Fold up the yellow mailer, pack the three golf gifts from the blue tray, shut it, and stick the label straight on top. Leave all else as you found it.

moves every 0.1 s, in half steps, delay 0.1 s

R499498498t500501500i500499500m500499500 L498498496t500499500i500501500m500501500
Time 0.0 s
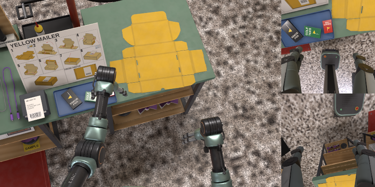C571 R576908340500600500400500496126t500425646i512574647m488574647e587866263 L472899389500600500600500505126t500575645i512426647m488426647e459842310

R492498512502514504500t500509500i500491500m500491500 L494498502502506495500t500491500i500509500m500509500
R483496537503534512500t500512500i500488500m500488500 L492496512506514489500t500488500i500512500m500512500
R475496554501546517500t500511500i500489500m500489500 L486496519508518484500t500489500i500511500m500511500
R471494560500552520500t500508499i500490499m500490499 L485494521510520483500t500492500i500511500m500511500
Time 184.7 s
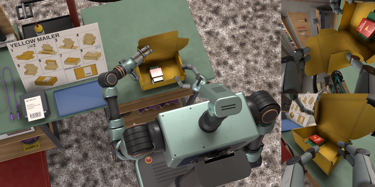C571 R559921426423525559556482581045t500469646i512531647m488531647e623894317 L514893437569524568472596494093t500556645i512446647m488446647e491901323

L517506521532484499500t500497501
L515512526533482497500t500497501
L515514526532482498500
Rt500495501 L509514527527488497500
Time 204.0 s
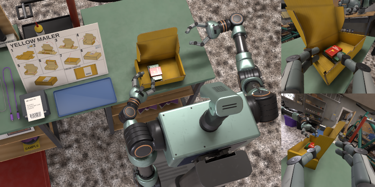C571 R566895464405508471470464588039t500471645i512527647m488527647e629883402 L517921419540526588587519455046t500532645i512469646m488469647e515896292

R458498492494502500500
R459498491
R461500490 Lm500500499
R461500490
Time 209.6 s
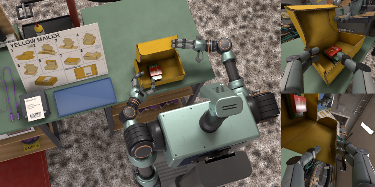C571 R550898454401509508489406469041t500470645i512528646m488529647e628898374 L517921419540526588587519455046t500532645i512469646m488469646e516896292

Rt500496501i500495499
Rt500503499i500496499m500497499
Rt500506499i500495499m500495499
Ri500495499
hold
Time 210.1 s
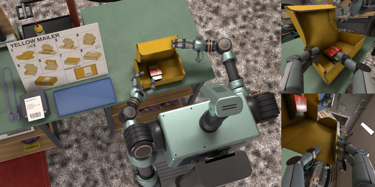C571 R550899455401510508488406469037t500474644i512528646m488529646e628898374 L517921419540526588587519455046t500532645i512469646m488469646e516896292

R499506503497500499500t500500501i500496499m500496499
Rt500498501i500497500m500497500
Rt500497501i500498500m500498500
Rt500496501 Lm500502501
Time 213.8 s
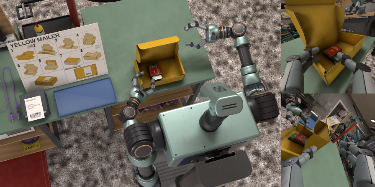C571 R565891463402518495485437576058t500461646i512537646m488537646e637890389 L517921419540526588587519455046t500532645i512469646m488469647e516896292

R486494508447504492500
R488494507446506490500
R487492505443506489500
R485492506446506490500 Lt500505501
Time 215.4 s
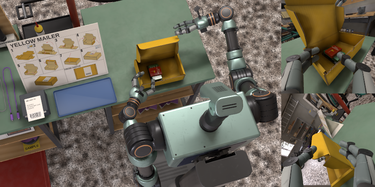C571 R550886466408530477510578562058t500461646i512537646m488537646e617883403 L517921419540526588587518455046t500532646i512469646m488469646e515896292

R412528481
R450516489500500500500 Lm500501500
hold
hold
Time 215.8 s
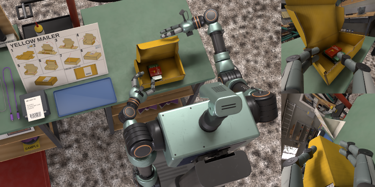C571 R536891463408531476512581558059t500461646i512537646m488537646e609884401 L517921419540526588587518455046t500533646i512469646m488469646e516896292

hold
Lt500504500
R499502498 Lm500500501
R501510493507498497500
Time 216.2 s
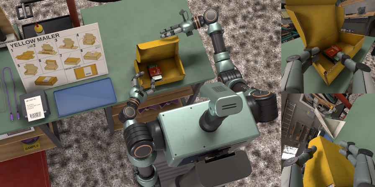C571 R536891463408531476512580558059t500461646i512537646m488537646e609884401 L517921419540526588587518455046t500532645i512469646m488469646e515896292

R504518488516496496500
R505514476522492500500
R507506469523490503500
R506500467523490503500
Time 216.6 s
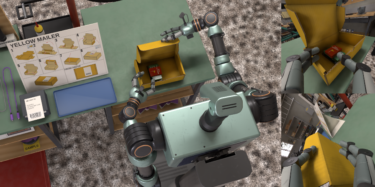C571 R537893458409534476509571570060t500460646i512537646m488537646e610887397 L517921419540526588587519455046t500532645i512469646m488469647e516896292

R506500467525490503500
R506504467525490503500
R506506467523492503500t500502500
R505506470521492504500
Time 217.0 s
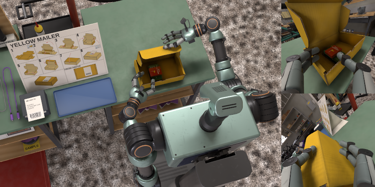C571 R539893452410537477503558581060t500460646i512537646m488537646e611891391 L517921419540526588587519455046t500532645i512469646m488469647e516896292

R505506470521490504500 Lt500505501
R505510470523488503500
R505512470525488503500
R505512470525490503500
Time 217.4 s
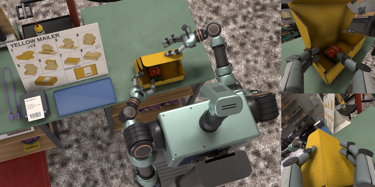C571 R540895445411538477495544590059t500461646i512537646m488537646e612894386 L517921419540526588587518455046t500532645i512469646m488469647e516896292

R505512470527488502500 Lt500504501
R503514471526488500500
R502516473526488500500 Lm500501500
R502518473526488500500
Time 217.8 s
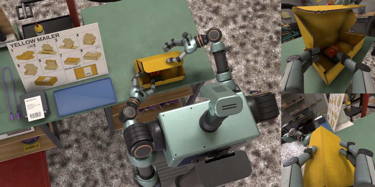C571 R541898439412542477488526596058t500462646i512537646m488537646e612897380 L517921419540526588587518455045t500532646i512471646m488469647e516896292

R502518473525488498500 Li500498501
R501516476528486499500
R498514479530484498500t500500499 Li500497501
R497514477530482498500 Li500496501
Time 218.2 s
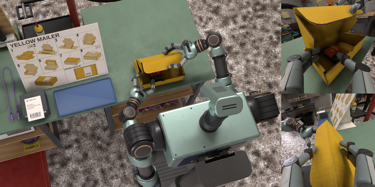C571 R542900434415547478478506597060t500462645i512537646m488541646e611898375 L517921419540526588587518455044t500531646i512472646m488468647e516896292

R495514478528482499500 Lt500506501i500494501
R495516478528482499500m500492500 Lm500501500
R495516478526484500500t500502501i500498500m500495501 Li500492500m500502499
R495512483515488500500t500506500i500494499m500491500 Li500491501
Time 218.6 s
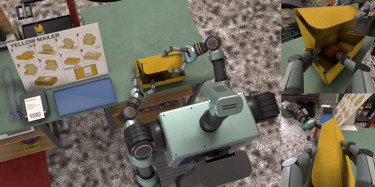C571 R542903431417552480468485594065t500461645i512540646m488547646e609899371 L517921419540526588587518455042t500531646i512474646m488468647e515896292

Rt500510499i500488499m500487500 Lt500507500i500489501
R492506492t500513498i500483498m500482499 Li500488502
Rt500511498 Li500487502
Rt500509499i500486499m500485500 Lt500508501i500486502m500503500
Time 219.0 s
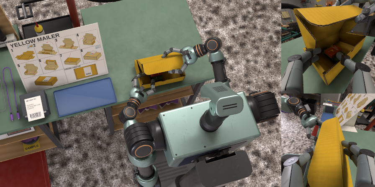C571 R542903430417553481467482593062t500465645i512541646m488548646e609899370 L517921419540526588587519454042t500530645i512474646m488468646e515896292

Rt500507499i500488499m500487500 Lt500509501i500485502
Rt500506499i500489499m500488500 L494514492t500500501i500496501m500505500
Rt500505499m500489500 L485500480496504502500t500498501i500499501
R493504494497496497500i500490499 L468488470498508505500i500500501
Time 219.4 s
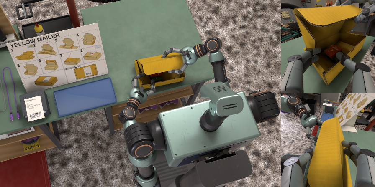C571 R541903430417552480467482593062t500464645i512540646m488547646e609900369 L516921417541527587587518453042t500530645i512473646m488469646e513896290

Rt500505500i500490500 L444480465503514512500t500498500m500505500
Ri500490500m500489501 L441478473507522521500t500493498i500505499m500504499
L460482493511532530500t500499500i500501500m500501500
L480486510513536536500i500499500
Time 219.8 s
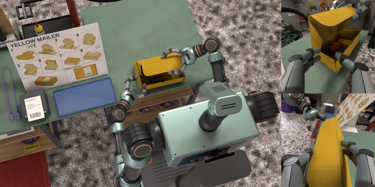C571 R541903429418553480466482592062t500462646i512539646m488545646e608899369 L506917412550530581575532442033t500525645i512476646m488474646e490894287

R502506499 L491488519512538538500
L488490518510538539500
Rt500509498 L483490516510538539500
L478490516512540538500
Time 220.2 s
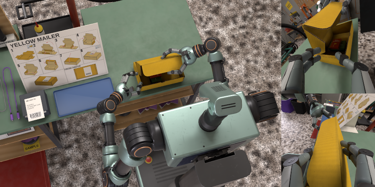C571 R541903429418553479465482592062t500462646i512538646m488545647e608899369 L503915416561540568544554429036t500527645i512474646m488473646e479895297

L475488517512540538500
L468486516510538539500
L461484516511536541500
L454482519509538542500
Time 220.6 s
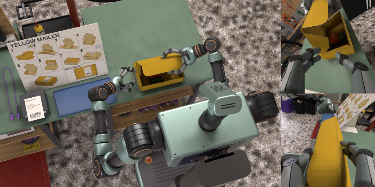C571 R541903429417553480466482592062t500463645i512538646m488545647e608899369 L497913419565553554506568427037t500527645i512473646m488473646e470894310

L447480524506538541500
L441478540505536539500
L439480562503534538500
L454482587497532534500
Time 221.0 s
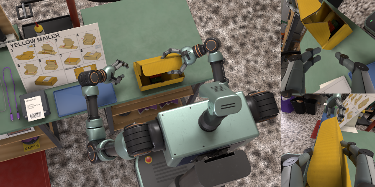C571 R541903429417553480466482592062t500463645i512538646m488545647e608899369 L484910428560569540467567434037t500527645i512473646m488473646e465892330

L488490605489532526500
L530496607488536518500
L570504590496546510500
L593516561510548502500
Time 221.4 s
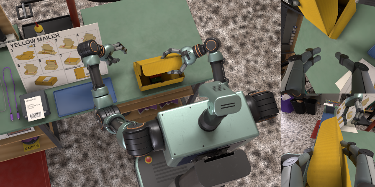C571 R541903430417553480466482592062t500463645i512538646m488545647e608899369 L487909448559579519442558443037t500527645i512473646m488473646e478884363

L602526542524548494500
L603534528532542489500
Rt500507499m500491499 L604538521538538486500
L609540517538532486500
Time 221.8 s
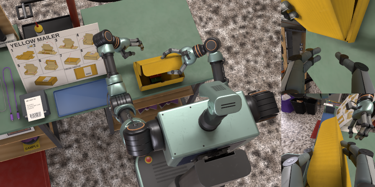C571 R541903429417553480466481592062t500463645i512538646m488545647e608900369 L509916455569571514433570477037t500527645i512473646m488473646e490882370

L619534511530524489500
L604526500519514494500
L562518487511506495500
L521514483504502498500
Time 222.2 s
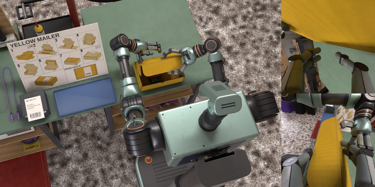C571 R541903429418553479465482592062t500462645i512538646m488545646e608899369 L529922455575564516435576497037t500527645i512473646m488473646e502886368

Ri500493499m500492500
Rt500510499 L500506494
Rm500492500
Ri500494500
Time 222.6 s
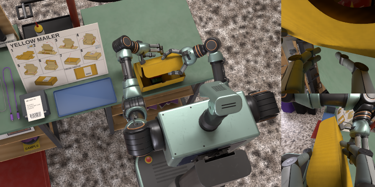C571 R541903429418553479465482592063t500461645i512537646m488545646e608899369 L530923454575565514435576497037t500527645i512473646m488473646e502886368

Rt500486500i500499500m500499500 L498502496
Rt500496502m500500501
Rm500500501
Rt500504503i500501500m500499500
Rt500505503m500499499
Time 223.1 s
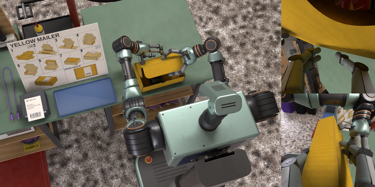C571 R541904429418553478465483592069t500454647i512537646m488545647e608899369 L530923454575565514435576497037t500527645i512473646m488473646e502886368

Rt500504503
Rt500498502i500499500
Rt500490500
Rt500482497
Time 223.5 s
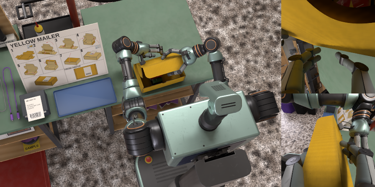C571 R541904429418553478465484592069t500455650i512538646m488545646e608899369 L530923454575565515435576497037t500527645i512473646m488473646e502886367

Rt500479496
Rt500479495
Rt500485495
Rt500496500
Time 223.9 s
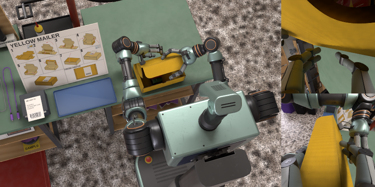C571 R541904429418553478465484592093t500431645i512537646m488545646e608899369 L530923454575565515435576497037t500527645i512473646m488473646e502886367

Rt500502502
Rt500506504
R502498495t500509505
Rt500510505
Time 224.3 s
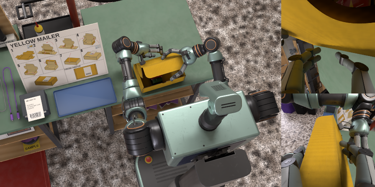C571 R541904429418553478465484592093t500431647i512537646m488545646e608899369 L530923454575565515435576497037t500527645i512473646m488473646e502886367

hold
Rt500500501
Rt500488496
Rt500480492
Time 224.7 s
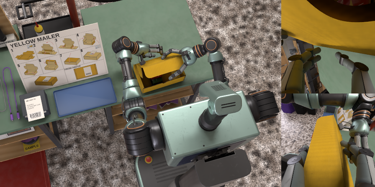C571 R541904429418553479465484592090t500436650i512539647m488547646e608900369 L530923454575565515435576497037t500527645i512473646m488473646e502886367

R501494502488504498500
R502488506474512496500t500491495
R504486509465516495500t500496497
R502486510463516494500t500502500
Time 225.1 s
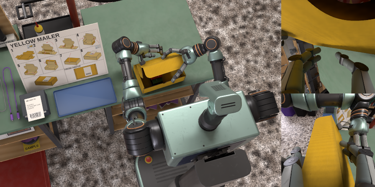C571 R541902430418552477470495595106t500418643i512537646m488546646e609899372 L529923454575564515435576497037t500527645i512473646m488473646e502886367

R502486510465516493500t500506503
R502484510465516493500
R502484510465516493500
R502486510465516495500t500502501
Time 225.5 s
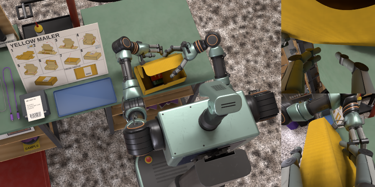C571 R542900433417549473482522596101t500423645i512537646m488545646e610898376 L530923454575564515435576497037t500527645i512473646m488473646e502887367

R502490506475512497500
hold
Rt500499500
R499498498
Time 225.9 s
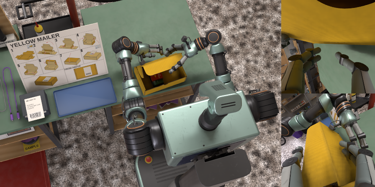C571 R542898434416547472489536593100t500424645i512537646m488545646e611897378 L530923454575564515435576497037t500527645i512473646m488473646e502886367

hold
hold
R501488502491500499500
R500476506480502498500
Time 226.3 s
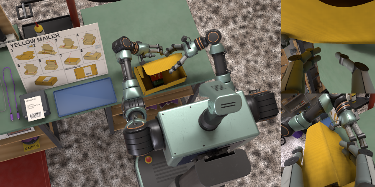C571 R542897434416546471489538592101t500423645i512537646m488545646e611897379 L530923454575564515435576497037t500527645i512473646m488473646e502887367

R500478506480502500500
hold
hold
hold
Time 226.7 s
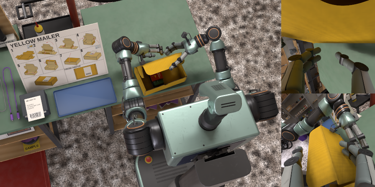C571 R542895435416543467489546588101t500423645i512537646m488545646e611896382 L530923454575564515435576497037t500527645i512473646m488473646e502886367

hold
Rt500501500
Rt500497497
Rt500505501
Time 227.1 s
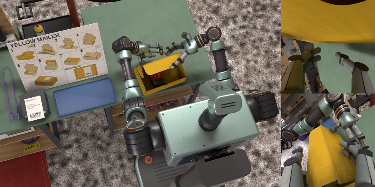C571 R542895435416543467490546588101t500423645i512537646m488545646e611896382 L530923454575564515435576497037t500527645i512473646m488473646e502886367

Rt500508503
Rt500513504
Rt500510503
Rt500508501
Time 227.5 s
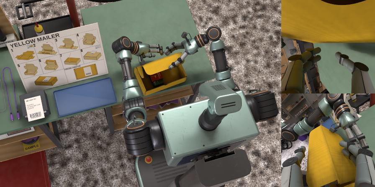C571 R542895435416543467490546588090t500434648i512537646m488545646e611896382 L530923454575564515435576497037t500527645i512473646m488473646e502886367

Rt500507501
Rt500507500
Rt500508500
Rt500508500
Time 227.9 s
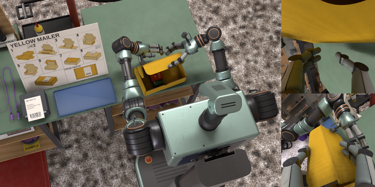C571 R542895435416543467490546588081t500443649i512537646m488545646e611896382 L530923454575564515435576497037t500527645i512473646m488473646e502886367

Rt500509499
Rt500509499
R501498497499500498500t500502497i500501500m500495501
R500496500492504497500t500508497
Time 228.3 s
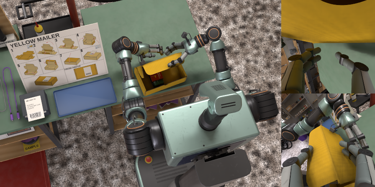C571 R542895435416544467490546588071t500452647i512537646m488544646e611896382 L530923454575564515435576497037t500527645i512473646m488473646e502886367

R500494504487506495500t500509498m500495500
R500492506484508494500t500502499i500498500m500498500
R500492504484506494500t500508499i500493499m500491499
R501496502490504496500t500502500i500499500m500499500
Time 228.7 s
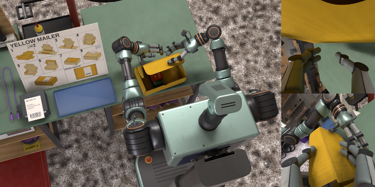C571 R542894437416544467496556583061t500458645i512535646m488538646e611895384 L530923454575564515435576497037t500527645i512473646m488473646e502887367

Rt500509500i500496500m500494500
R499498498t500500501i500504501m500502501
Rt500499500
Rm500503500
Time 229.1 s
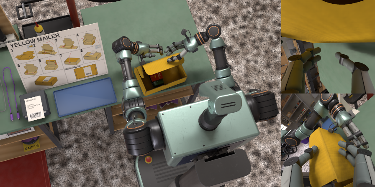C571 R542894437417544466497557582056t500463646i512536647m488536647e611895384 L530923454575564515435576497037t500527645i512473646m488473646e502887367

hold
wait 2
R499504498508496503500
R497508499516492506500
R500510494520490507500
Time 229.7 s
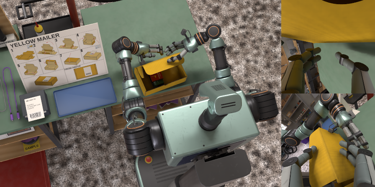C571 R542894437417544466495554584059t500461645i512537647m488538647e611895384 L530923454575564515435576497037t500527645i512473646m488473646e502887367

R501508487522488506500
R502506484522488506500
R502506484522488506500
R503508481522490506500
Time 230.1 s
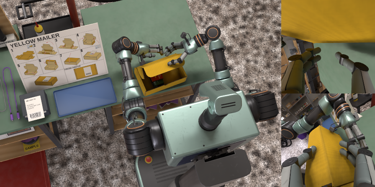C571 R542896435417545466485540590060t500461645i512537647m488538647e610896381 L530923454575564515435576497037t500527645i512473646m488473646e502887367

R503510481522488506500
R503512481523488508500t500501501
R502512480523488508500
R502512480521488504500
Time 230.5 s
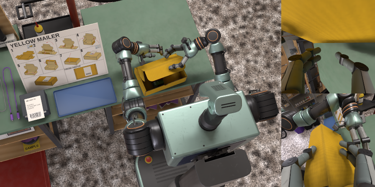C571 R542899431418546467476524594060t500461646i512537647m488538647e611897377 L530923454575564515435576497037t500527645i512473646m488473646e502887367

R503514481520490502500t500501500
R502514484519490503500
R502516484519490503500
R503522481520488502500
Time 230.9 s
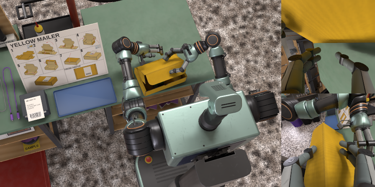C571 R543902428419549467468510594059t500462646i512537647m488538647e610899374 L530923454575564515435576497037t500527645i512473646m488473646e502887367

R502524480520488502500
R503522481516492502500
R502516488511494500500
R500510494506496500500
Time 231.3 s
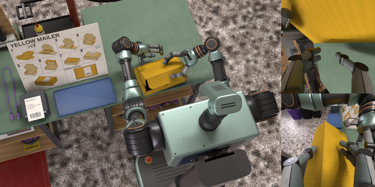C571 R544906424421552468462498592059t500462646i512537647m488538647e610900369 L530923454575564515435576497037t500527645i512473646m488473646e502887367

hold
hold
Rt500500499
L498498496500498500500
L496496486500492500500
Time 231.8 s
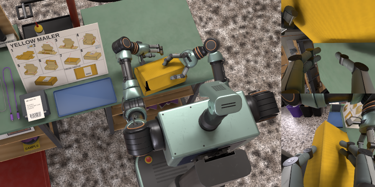C571 R544907424421553468460496592060t500461645i512537647m488538647e609900369 L530923454575564516435576497037t500527645i512473646m488473646e502887367

Rt500501500 L493496477500484500500
L492496471500480500500
L492496471500482500500
L497500477500490500500
